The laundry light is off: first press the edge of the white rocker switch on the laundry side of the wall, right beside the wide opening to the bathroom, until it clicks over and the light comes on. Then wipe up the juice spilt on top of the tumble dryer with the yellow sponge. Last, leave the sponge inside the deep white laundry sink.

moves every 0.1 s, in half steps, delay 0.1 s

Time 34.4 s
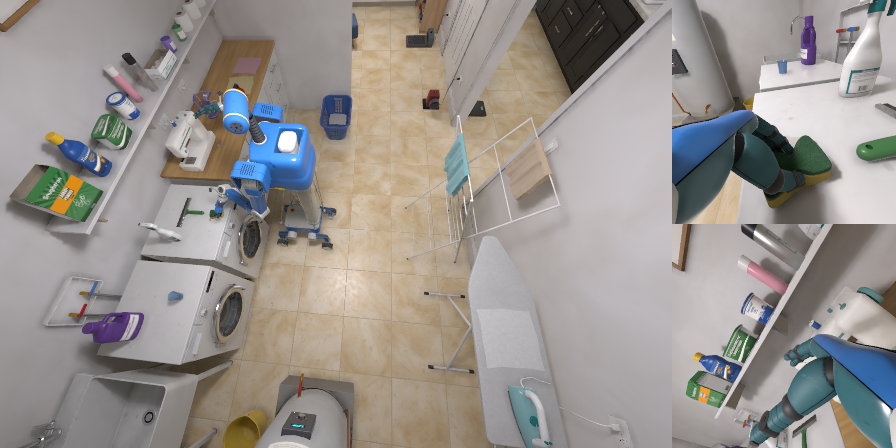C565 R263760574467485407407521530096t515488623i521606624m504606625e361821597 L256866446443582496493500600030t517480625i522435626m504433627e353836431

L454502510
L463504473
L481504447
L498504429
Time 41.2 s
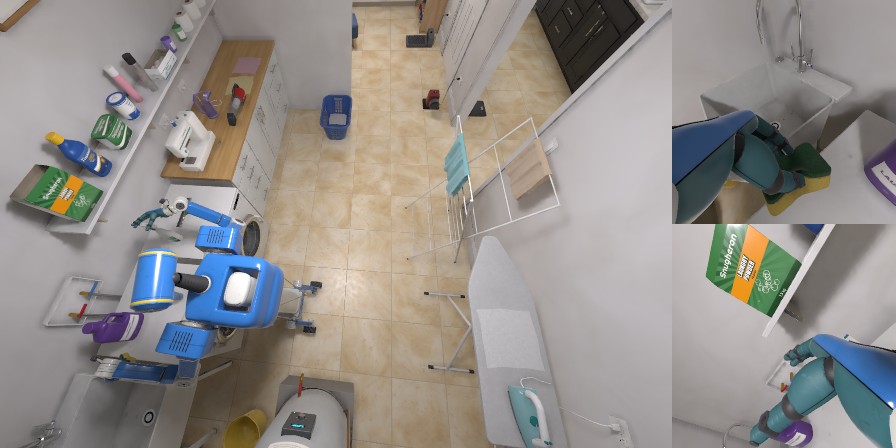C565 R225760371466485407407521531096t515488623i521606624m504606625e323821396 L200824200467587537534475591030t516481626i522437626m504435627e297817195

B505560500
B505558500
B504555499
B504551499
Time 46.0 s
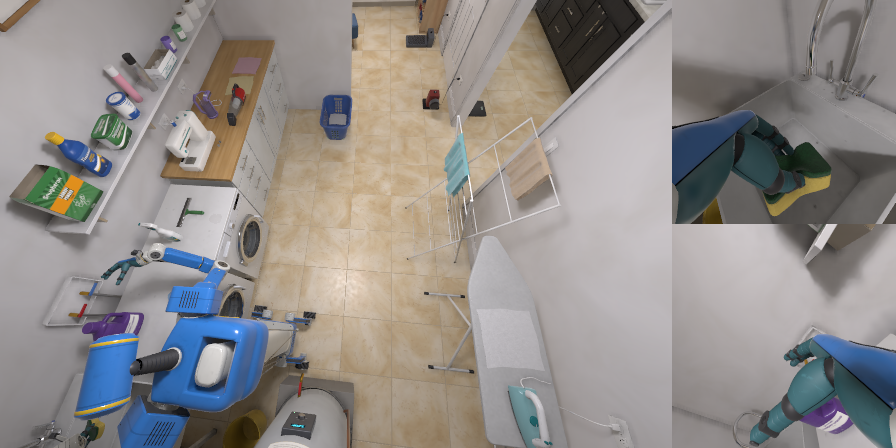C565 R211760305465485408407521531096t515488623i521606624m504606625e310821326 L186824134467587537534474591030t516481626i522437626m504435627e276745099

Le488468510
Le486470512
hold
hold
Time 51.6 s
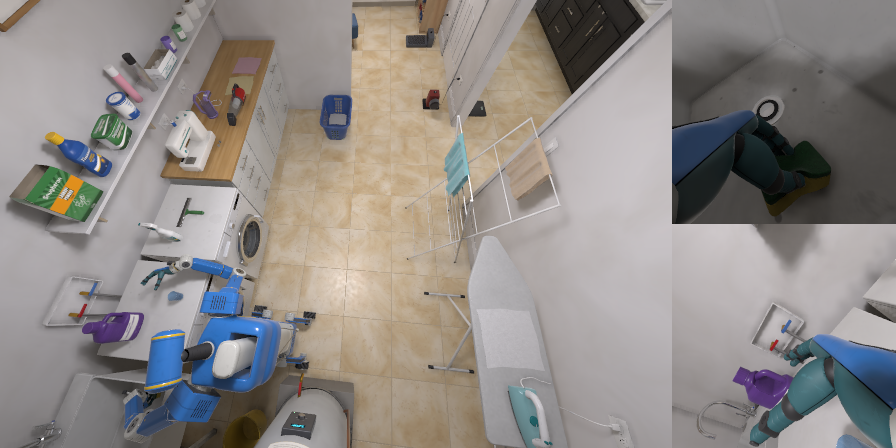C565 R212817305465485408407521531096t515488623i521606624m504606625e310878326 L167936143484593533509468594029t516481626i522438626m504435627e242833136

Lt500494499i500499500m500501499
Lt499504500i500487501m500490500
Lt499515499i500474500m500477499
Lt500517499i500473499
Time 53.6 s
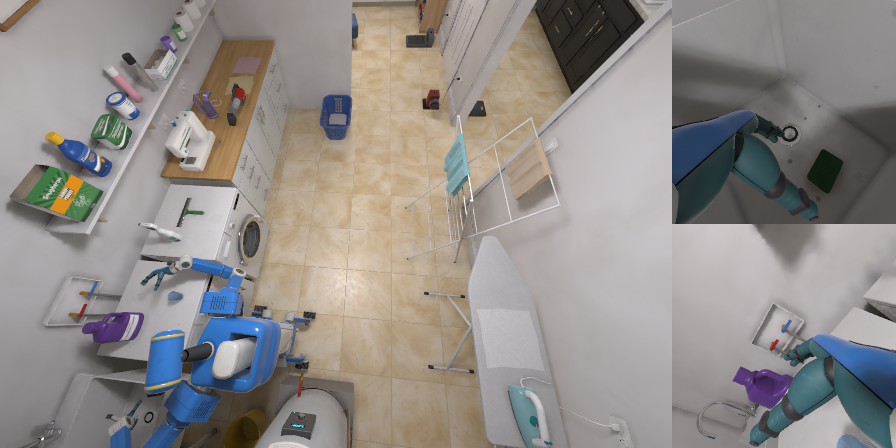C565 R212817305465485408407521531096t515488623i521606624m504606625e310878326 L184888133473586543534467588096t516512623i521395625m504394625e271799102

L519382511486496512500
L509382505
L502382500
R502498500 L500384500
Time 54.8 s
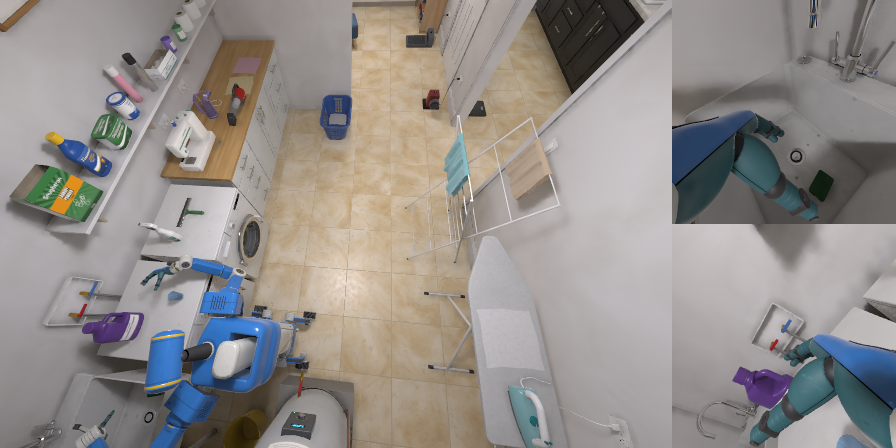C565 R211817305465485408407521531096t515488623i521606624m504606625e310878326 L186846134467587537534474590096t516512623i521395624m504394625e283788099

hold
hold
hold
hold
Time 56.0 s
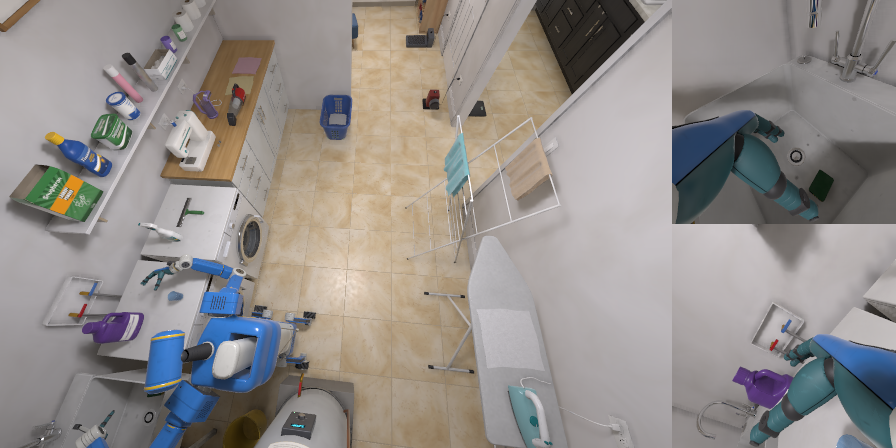C565 R211817305465485408407521531096t515488623i521606624m504606625e310878326 L186846134467587537534474590096t516512623i521395624m504394625e283788099

hold
hold
hold
hold
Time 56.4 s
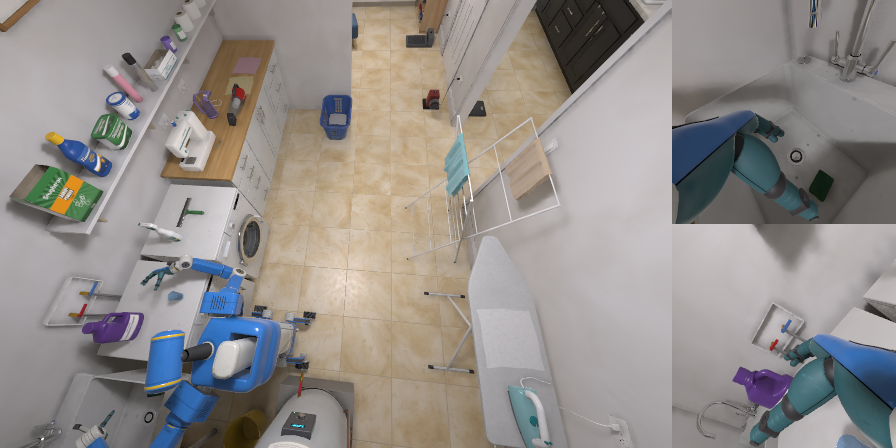C565 R211817305465485408407521531096t515488623i521606624m504606625e310878326 L186846134467587537534474590096t516512623i521395624m504394625e283788099

done
